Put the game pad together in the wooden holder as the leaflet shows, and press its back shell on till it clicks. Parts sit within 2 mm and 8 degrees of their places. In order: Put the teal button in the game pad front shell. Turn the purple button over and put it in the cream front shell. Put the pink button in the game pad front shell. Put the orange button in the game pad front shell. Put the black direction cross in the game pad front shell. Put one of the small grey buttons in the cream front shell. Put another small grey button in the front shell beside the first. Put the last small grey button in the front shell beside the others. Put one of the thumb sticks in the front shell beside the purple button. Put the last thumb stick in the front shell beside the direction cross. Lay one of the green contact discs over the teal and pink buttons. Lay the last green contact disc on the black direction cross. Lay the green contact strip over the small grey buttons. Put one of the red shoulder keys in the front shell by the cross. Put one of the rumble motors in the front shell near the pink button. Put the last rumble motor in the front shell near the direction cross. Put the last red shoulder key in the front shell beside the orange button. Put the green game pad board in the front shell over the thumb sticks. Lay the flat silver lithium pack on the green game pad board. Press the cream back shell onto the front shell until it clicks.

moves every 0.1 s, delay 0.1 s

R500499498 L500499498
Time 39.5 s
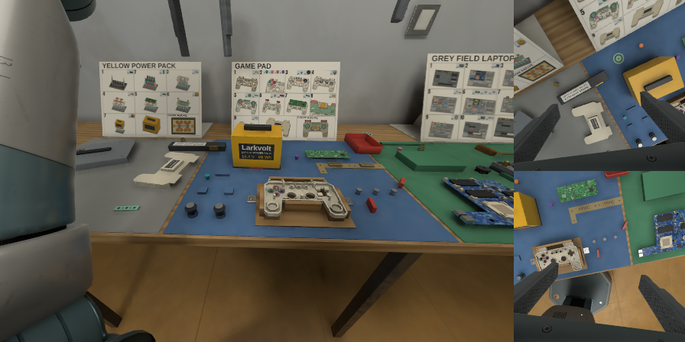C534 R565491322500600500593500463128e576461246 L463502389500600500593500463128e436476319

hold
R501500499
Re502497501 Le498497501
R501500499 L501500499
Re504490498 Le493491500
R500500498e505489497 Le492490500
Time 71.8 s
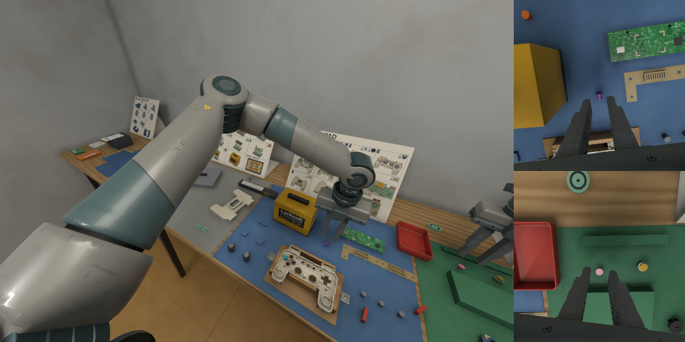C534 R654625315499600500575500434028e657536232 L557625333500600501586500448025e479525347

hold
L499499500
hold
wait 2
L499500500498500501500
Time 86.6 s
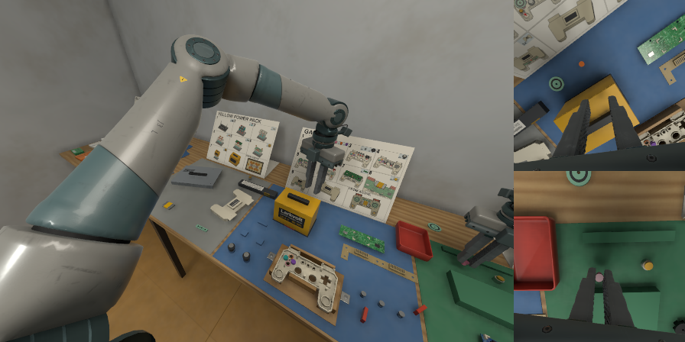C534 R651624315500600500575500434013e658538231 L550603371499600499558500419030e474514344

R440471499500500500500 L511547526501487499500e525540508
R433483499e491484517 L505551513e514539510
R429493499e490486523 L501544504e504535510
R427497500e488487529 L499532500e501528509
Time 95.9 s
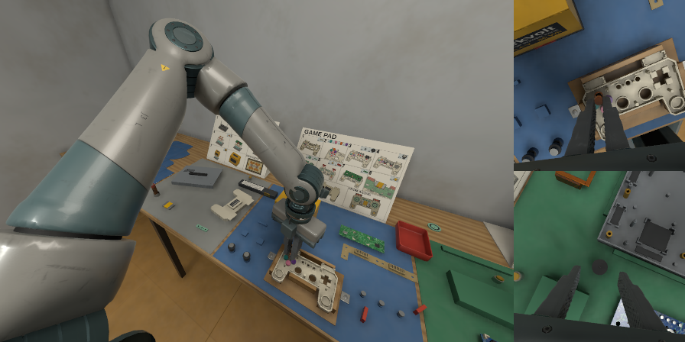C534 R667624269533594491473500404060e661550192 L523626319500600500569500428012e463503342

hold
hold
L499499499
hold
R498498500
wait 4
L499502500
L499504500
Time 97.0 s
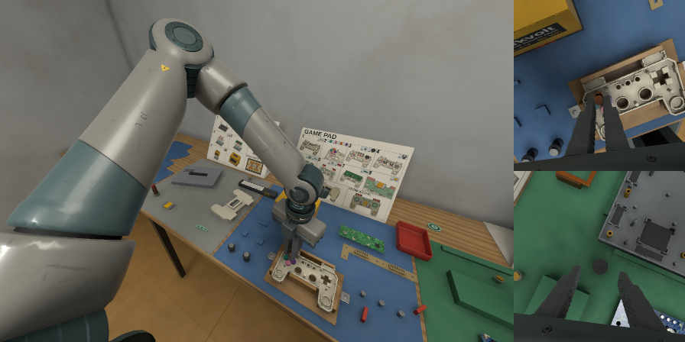C534 R667624269533594491473500404060e661549192 L523626319500600500569500428012e463503342

L499506500
L499506500e500511507
L499505500e498514509
L499504499e496516510
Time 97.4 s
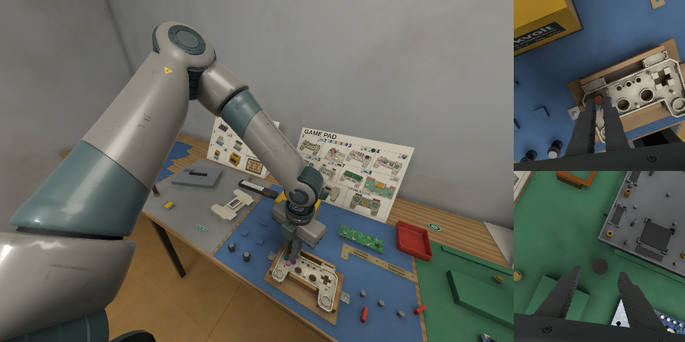C534 R667624269533594491473500404060e661549193 L523628319500600500569500428012e463506343

L499503499
L498503499
hold
hold
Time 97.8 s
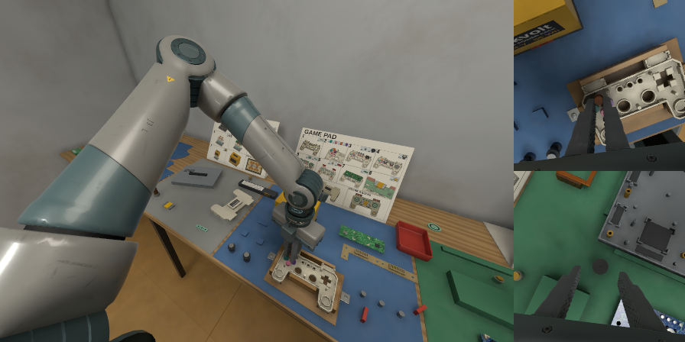C534 R667624269533594491473500404060e661549192 L524629319500600500569500428012e462509345

L499499500
hold
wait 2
R501500499501500503495 L499499499500500500504
R503502498502500506486
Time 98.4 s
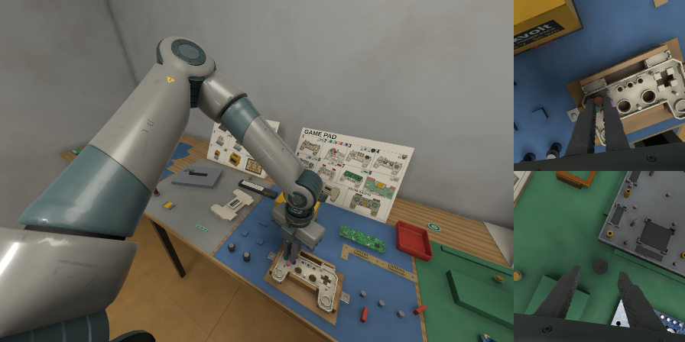C534 R667625269532594491473500404055e661550192 L523629319500600500569500428016e462509345

R506507497504499512500
R508511496505499517500
R508516496506499521500
R506518497506499522500
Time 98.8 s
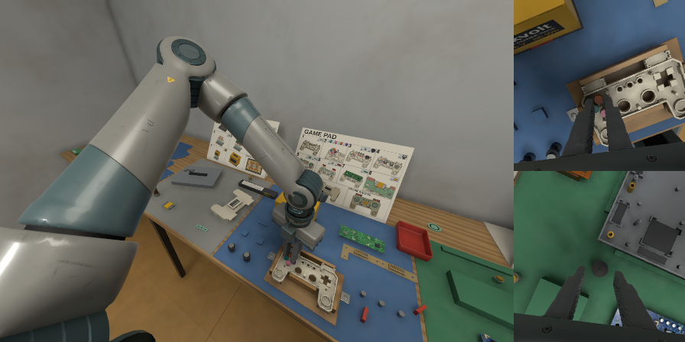C534 R670629268512599496474500404046e660553186 L523629319500600500569500428016e462509345

R503518498505499517500 L499494500
R501515499 L497487500500501500500
R499510499 L486481503500506500500
R498504500501500501500 L473479505500513500509
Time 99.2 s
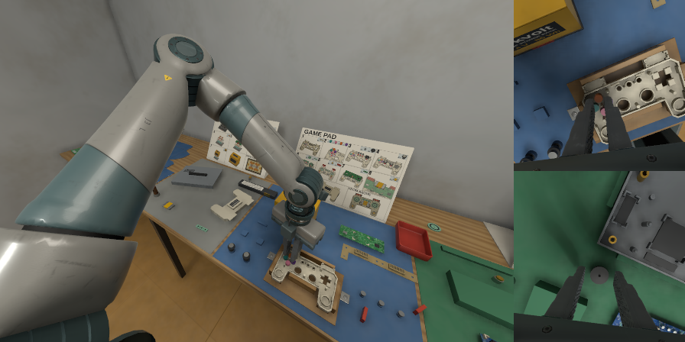C534 R670634268500600500475500403046e660555184 L522626319500600500568500427016e459507345

R498501500 L457483508500519500500
L447487510500522500510e440498502
L441492512500524500500e430509504
R499499499500500500481 L440495513500525500500e424520504
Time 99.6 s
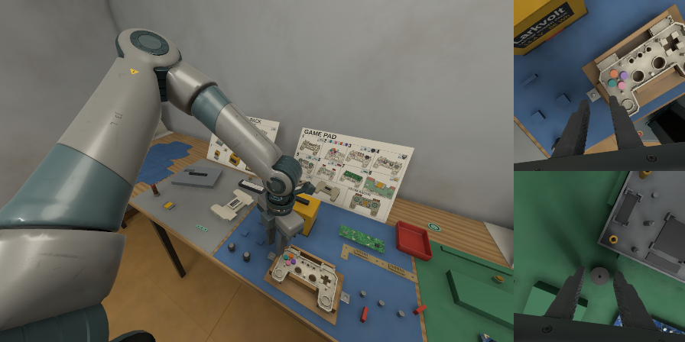C534 R670635268500600500474500403046e660555184 L505621323500600500546500411032e440506345

L440497512500525500500e419531504
L440498512500524501500e420536500
L443498511500523501500e427530493
L449498510500520501500e436527489
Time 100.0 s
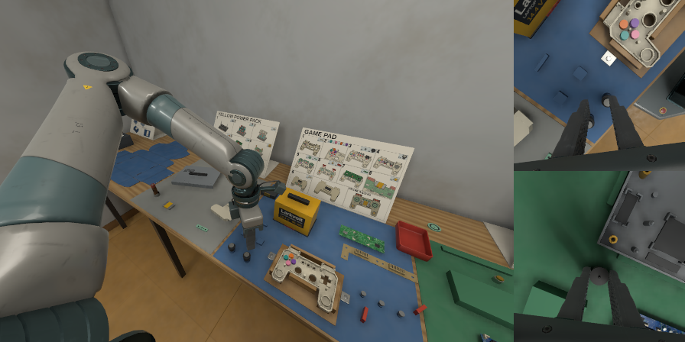C534 R671635267499600500474500403029e660555183 L488620327500600500522500402032e412517345

L461499507501515501500e451524490
L474500505501510501500e467521494
L486501502e484514498
R499498500 L494500501500503500500e494504498
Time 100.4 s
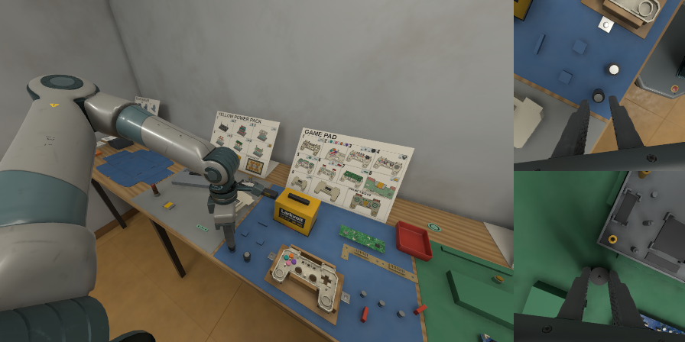C534 R671635267499600500474500403029e661555184 L477620329500600500508500400032e398524342

R499493500 Le500500499
R499484500500498499500 L499499500500500500500
R496470500500491499500
R490459502500483499500
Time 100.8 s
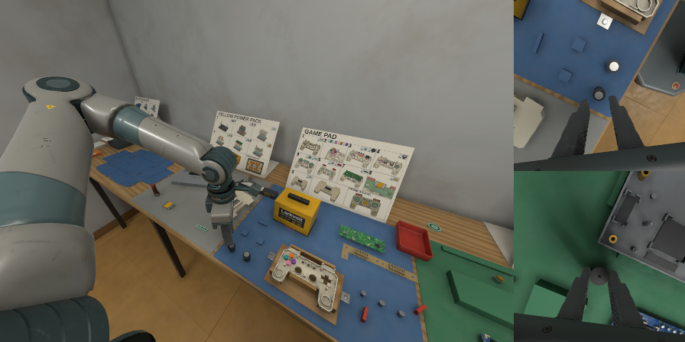C534 R670629268500600500479500402029e660555183 L477620329500600500507500400032e398524342

R477454506500476500500
R463457510500472500500
R450468514500470500500e502484517 L499500499
R442480516499470500500
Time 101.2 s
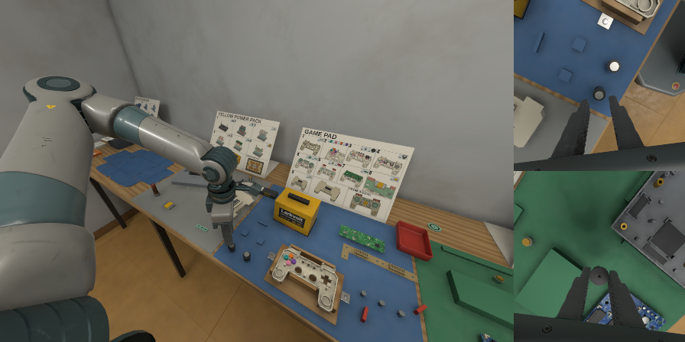C534 R658616271500600501512501401029e661552185 L477620329500600500507500400032e398524342

R438490517499470500500
R437496517499469501500
R436499517500469501500
R435499518500469501500e502482539
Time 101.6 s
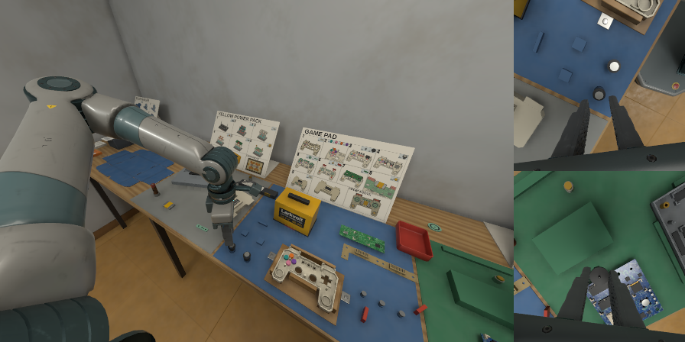C534 R637614277501600500546500411029e662546194 L477620329500600500507500400032e398524342

R435499518500469501500e500479545
R435499518500469501500e498477549
R435500518500470501500e496479553
R436499518500470501500e493481557
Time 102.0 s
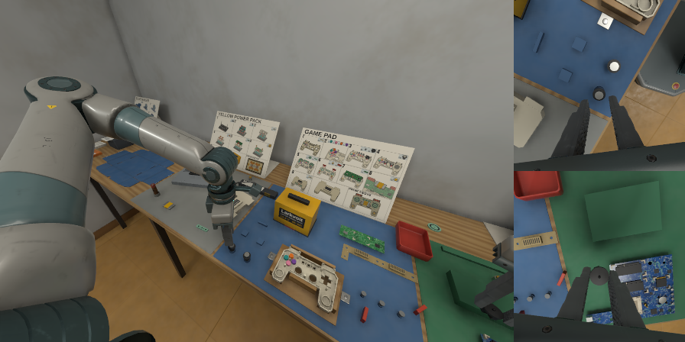C534 R619615283501600500571499430029e661539210 L477620329500600500507500400032e398524342

R436499518500470501500e490481560
R436499518500469501500e486481563
R435500518500469501500e482483566
R435499518500469501500e478484567
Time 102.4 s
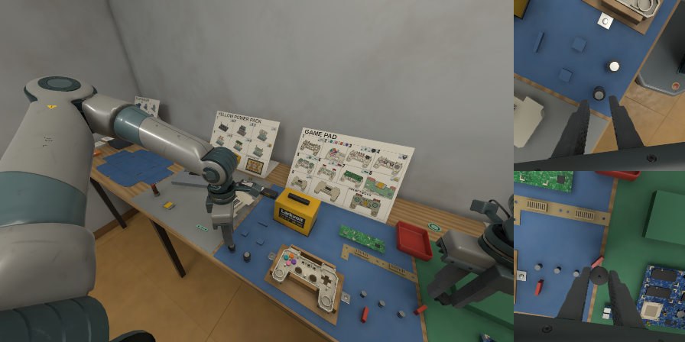C534 R597614289501600500591499460029e657532231 L477620329500600500507500400032e398524342

R435499518501469501500e473486567
R436499518501470501500e468487567
R436500518500470501500e466490566
R436500518500470501500e461492565
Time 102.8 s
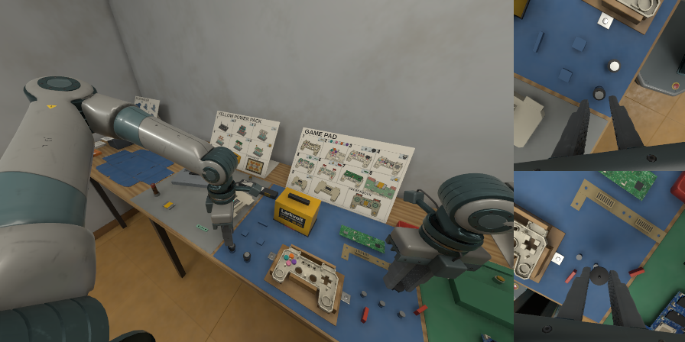C534 R576614295501600500600499494029e647527254 L477620329500600500507500400032e398524342

R436502518500469501500e458496563
R438505517501469501500e456499559
R443512515500471501500
R451520513500473501500
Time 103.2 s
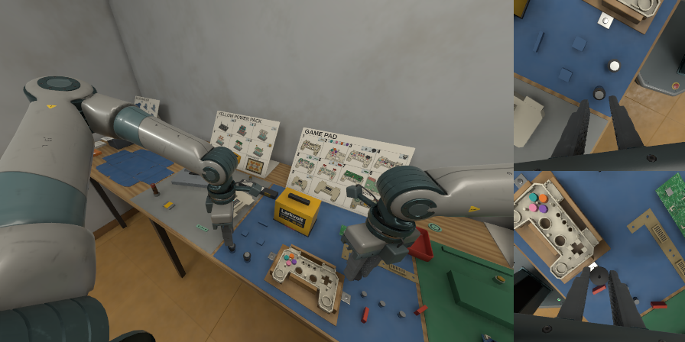C534 R553617302501600500594500534029e632526275 L477620329500600500507500400032e399524341

R468525509500480501500
R483525504501486501500
R494518501
R499510499501497500500
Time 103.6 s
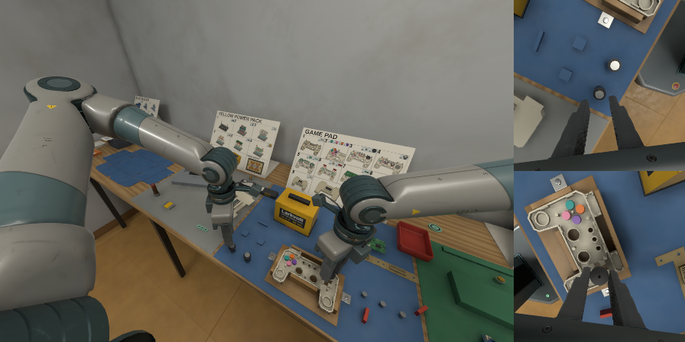C534 R547624304500600500588500548029e625532284 L477621329500600500507500400032e399524341

R500504499
R500501499
hold
hold
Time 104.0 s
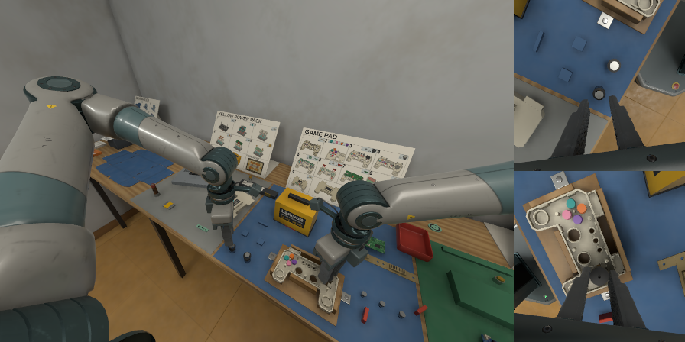C534 R547626304500600500588500548029e625533285 L477620329500600500507500400032e398524341

L500499499
hold
R501499499
R502500498 L501499499
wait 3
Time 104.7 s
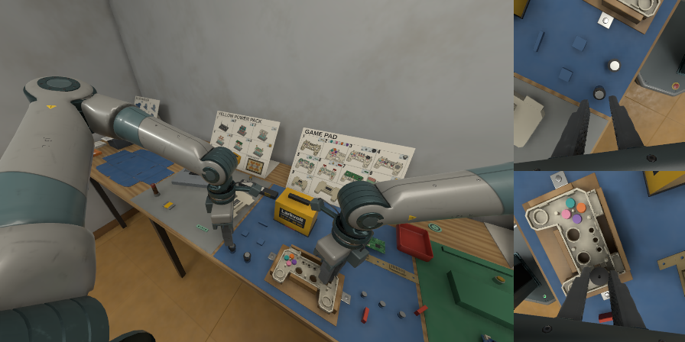C534 R547626303500600500588500548029e625533284 L477620329500600500507500400032e399524341

R500499499
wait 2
R501501498
R501503498
R501506498
R501506499
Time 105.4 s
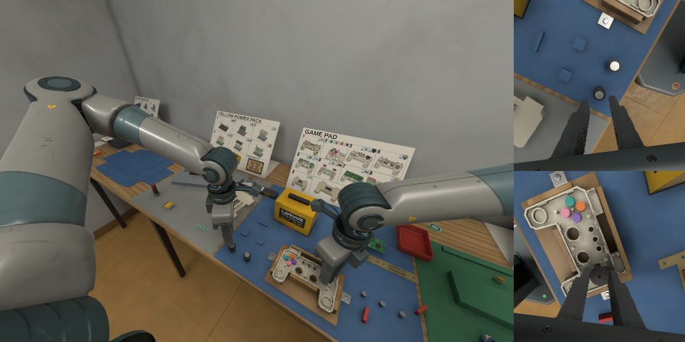C534 R547627303500600500588500548029e625534284 L477620329500600500507500400032e399524341

R500506499
R500505499
R500505499
R500505499
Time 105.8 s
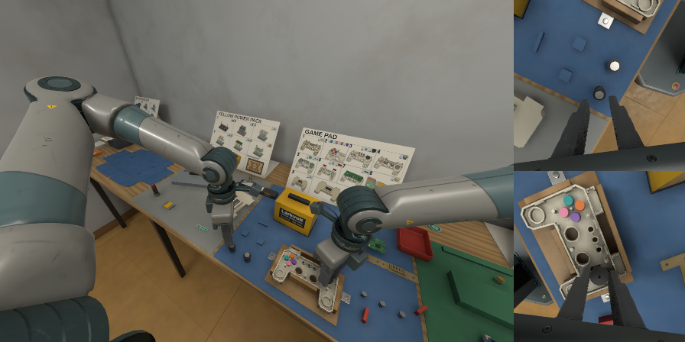C534 R547629303500600500588500548029e625535285 L477620329500600500507500400032e399524341

hold
R501502498
hold
hold
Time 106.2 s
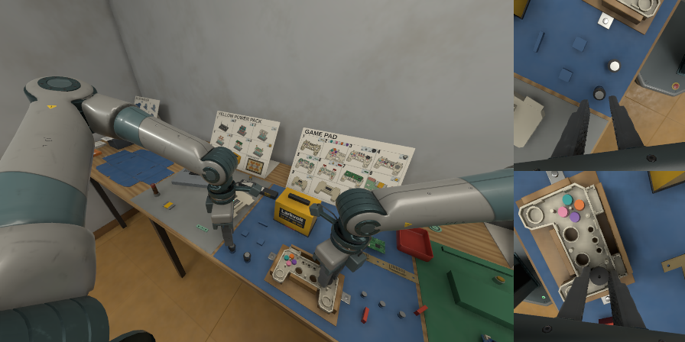C534 R547630303500600500588500548029e626536285 L477620329500600500507500400032e399524341

R500499499
hold
R500499499500499500504
hold
hold
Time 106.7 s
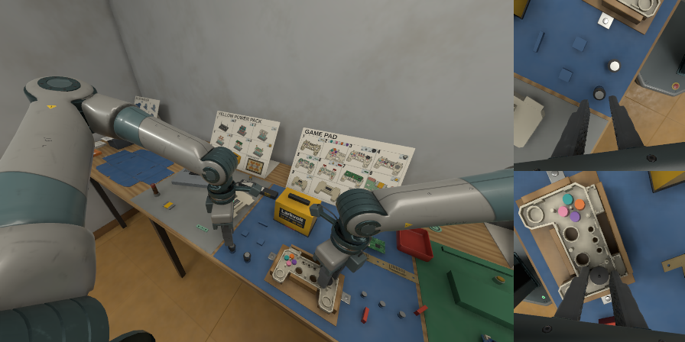C534 R547630303500600500587500549033e626536285 L477620329500600500507500400032e399524341

R500496499e500495499
R500491499
R506484497500499500500
R515479494500497500495
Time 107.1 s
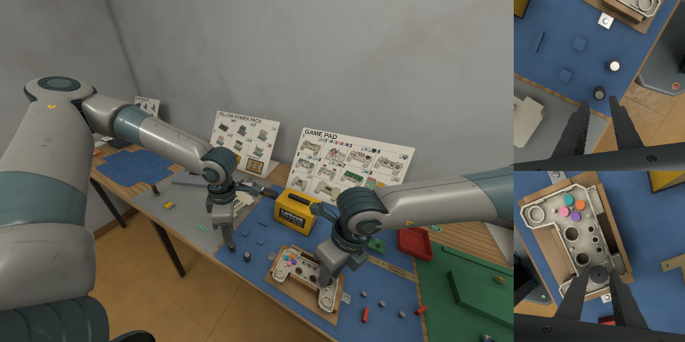C534 R548627303500600500587500550033e626534284 L477620329500600500507500400032e399524341

R530481491500493500500
R543487487500491501500
R549495485500490500500e540502455
R548499486500491500500e536504456
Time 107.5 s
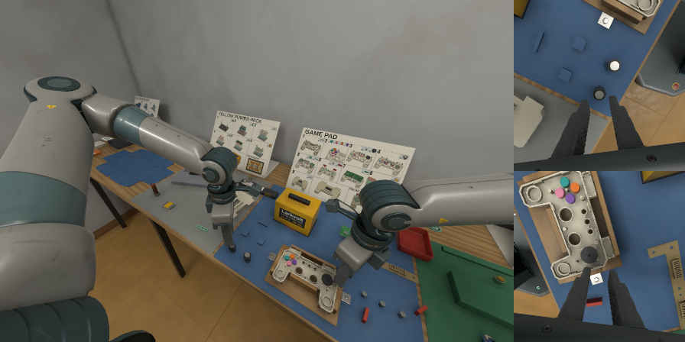C534 R562623299500600500581500558028e636532272 L477620329500600500507500400032e398524341

R537502488500492500500
R524504492500495500500
R513504495500497499500
hold
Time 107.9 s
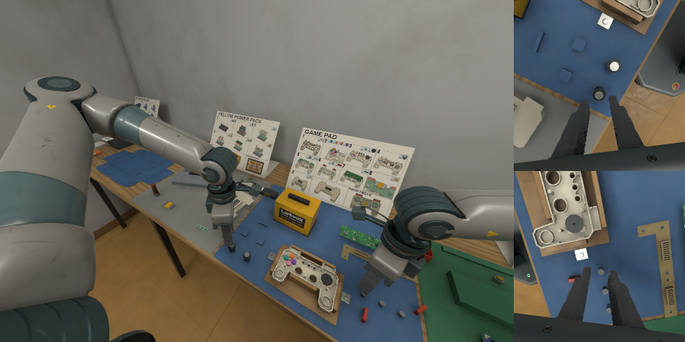C534 R569624297499600500578500563028e644534263 L477620329500600500507500400032e398524342

hold
L500499499
hold
hold
R500503499
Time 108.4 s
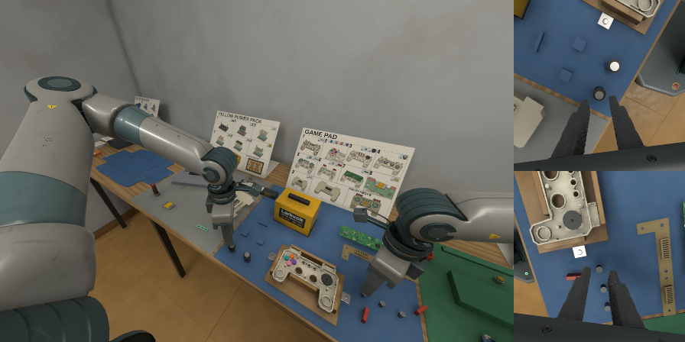C534 R570624297500600500578500563028e644534263 L477620329500600500507500400032e399524342

R501509499
R501517498
R501523498
R500523498
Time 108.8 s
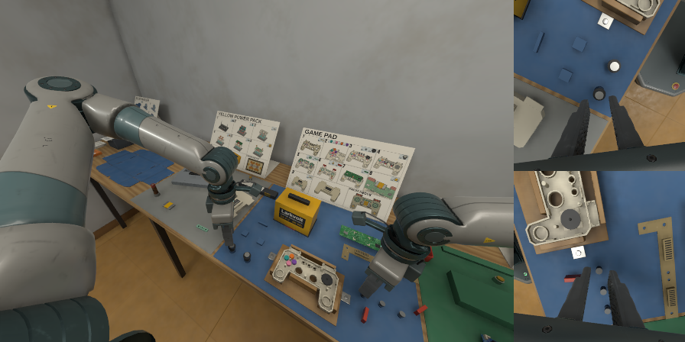C534 R570629297500600500578500563028e644538263 L477620329500600500507500400032e399524342

R500519499500500500488
R500512499
R500506499
hold
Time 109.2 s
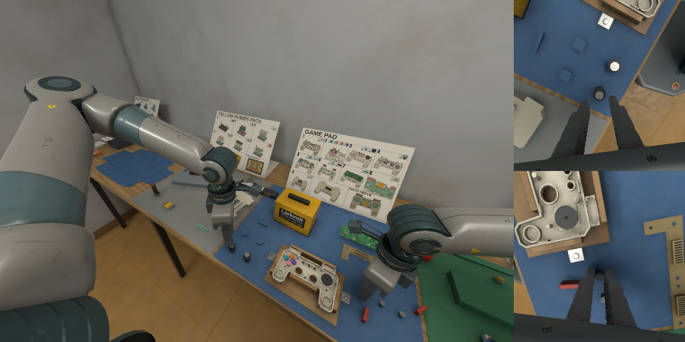C534 R570634297500600500578500563016e644541265 L477620329500600500507500400032e399524342

hold
R500500499
R500500499501500500494
hold
R500500499500500500497
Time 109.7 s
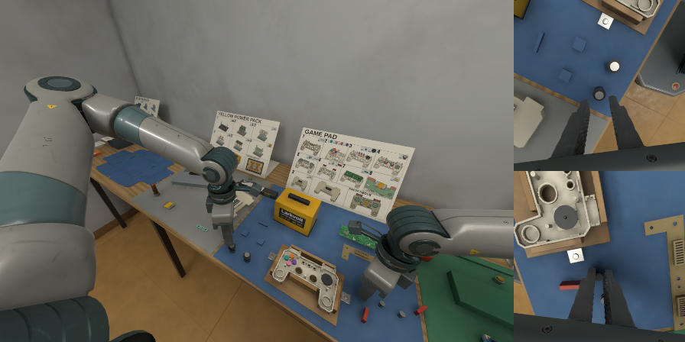C534 R570635297500600500578500563011e645542264 L477620329500600500507500400032e399524342

hold
R500496499e498495501
R500490499500500500508
R496478501501499500500
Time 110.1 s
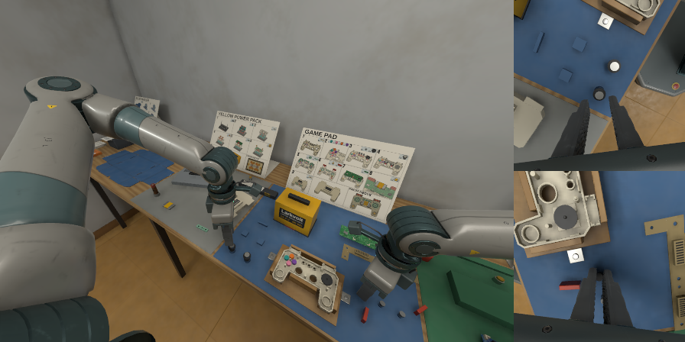C534 R570634296500600500578500563011e644541264 L477620329500600500507500400032e398524341

R490466504501497500500
R478462511500495500500
R463467518500493500500e470475531
R450477525499493500500e458480545
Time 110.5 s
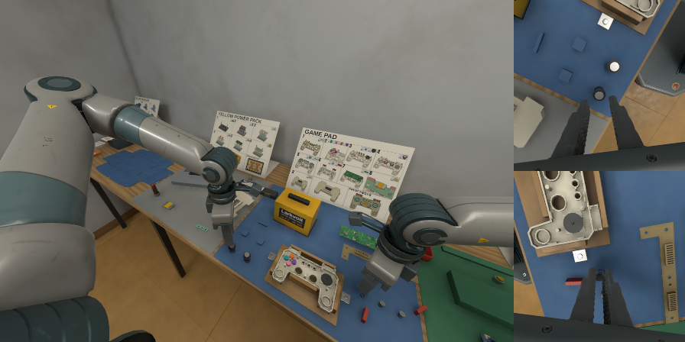C534 R566624299500600500575500566011e640533269 L477620329500600500507500400032e398524342

R442487529500492500500e451488551
R441496529500493501500e449497550
R444504527500493501500
R454509522501494501500
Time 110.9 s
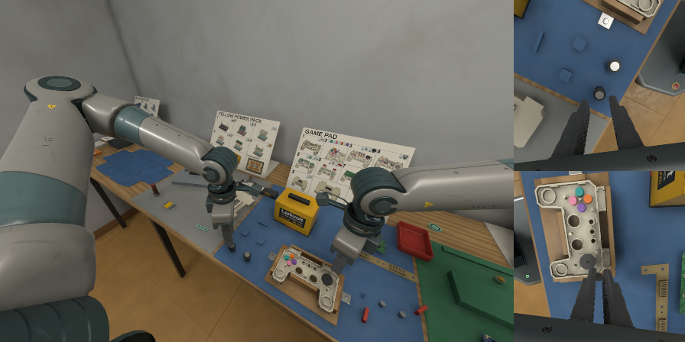C534 R548620308501600499569500572011e623530285 L477620329500600500507500400032e399523341

R469514514
R484515507
R494512502501499501500
R499506500
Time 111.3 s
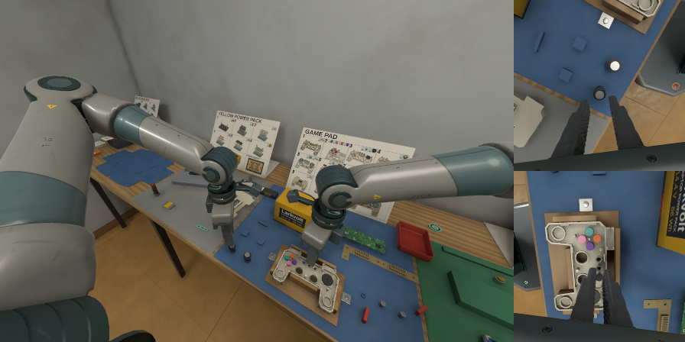C534 R537625313500600500566500575011e616533292 L477620329500600500507500400032e399523341

R500502499
hold
hold
hold
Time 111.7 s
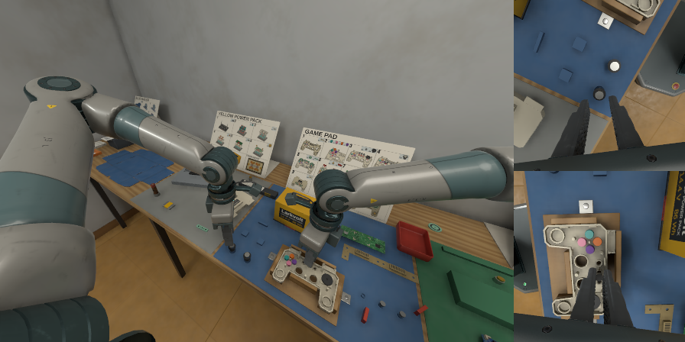C534 R537626314500600500566500575011e616534292 L477620329500600500507500400032e399524341

R501502499
R501504499
R501506499
R500506499
R500505499
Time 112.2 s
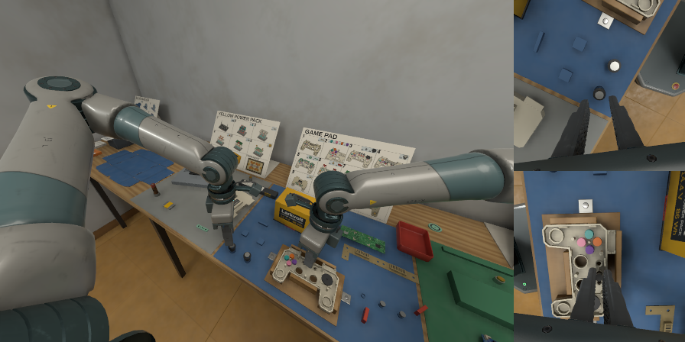C534 R537628314500600500566500575011e616535292 L477620329500600500507500400032e399524341

R500504499
R501505499
R501505499
R501504498
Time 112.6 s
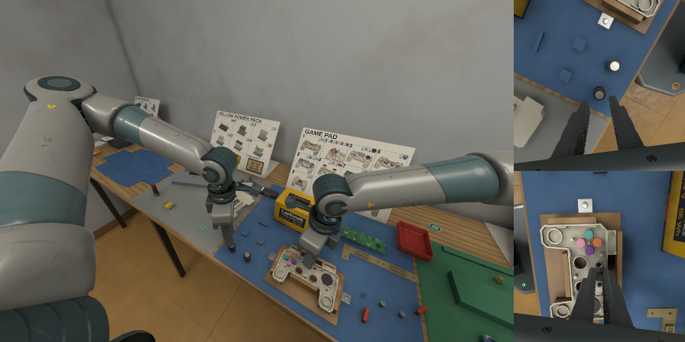C534 R537629314500600500566500575011e616537293 L477620329500600500507500400032e399524341

hold
R500500498
hold
hold
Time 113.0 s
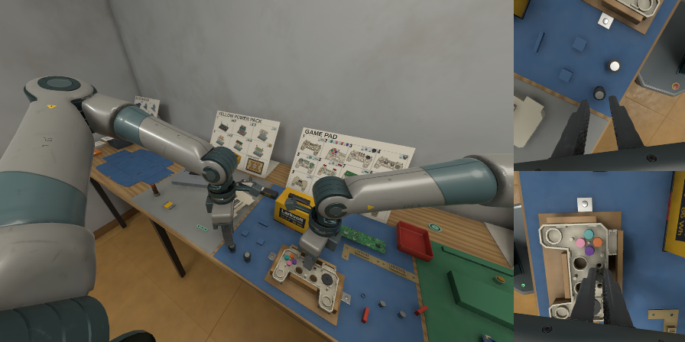C534 R537630314500600500566500575011e616537293 L477620329500600500507500400032e399524341

hold
R500499499500500500510
R500499499500500500504
R501496499
R501491499
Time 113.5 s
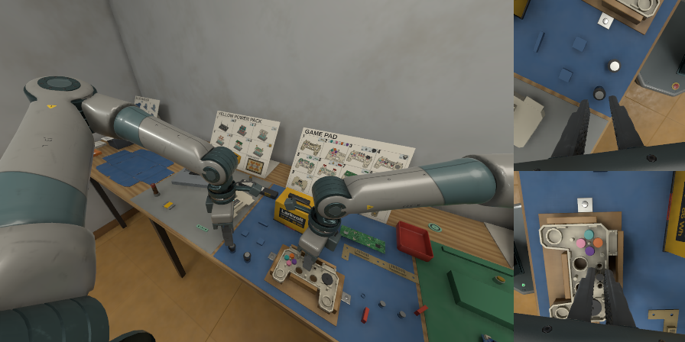C534 R537630314500600500566500575015e616537293 L477620329500600500507500400032e399524341

R506484496500501500500e505486493
R515478491500503500500e512483486
R528478484500505500506
R542484477500508500500
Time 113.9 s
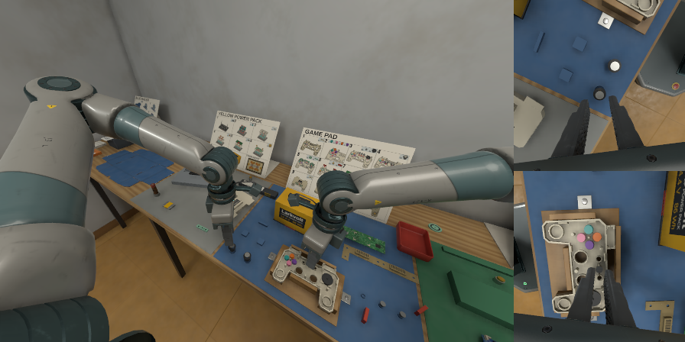C534 R541624311500600500568500574022e620532289 L477620329500600500507500400032e399524341

R551491472500509500506
R555496470500510500500e548499452
R556498469500509500500e547501448
R556499469500509499500e545502445
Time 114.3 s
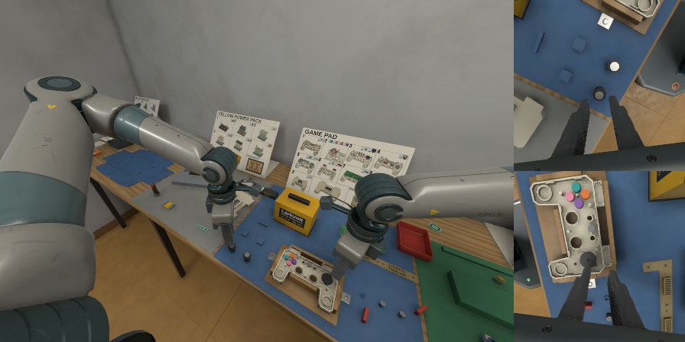C534 R558622302499600501575500566028e635531273 L477620329500600500507500400032e398524341

R553500470499509499500e542506445
R549502472499509499500e536508447
R539504478499507500500e528510456
R527506484500505500500e517508470
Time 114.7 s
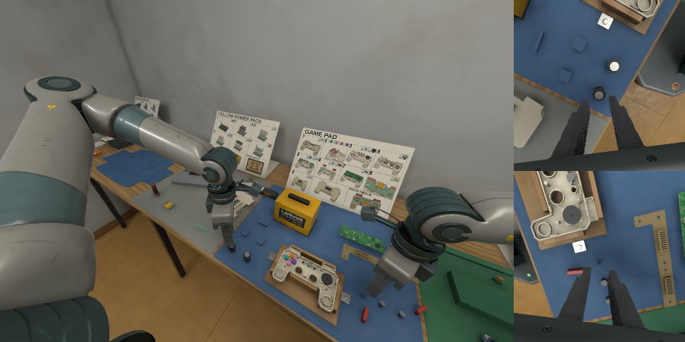C534 R575622293499600500581500558028e648533255 L477620329500600500507500400032e398524342

R515506491
R507504495500501499500
hold
hold
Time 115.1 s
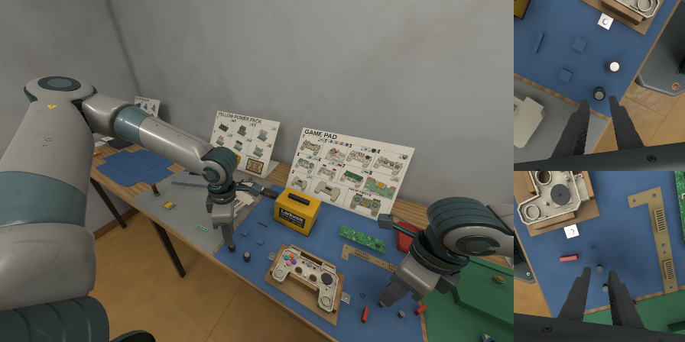C534 R579624291500600500583500556028e651535250 L477620329500600500507500400032e399524342

hold
hold
hold
R499499500
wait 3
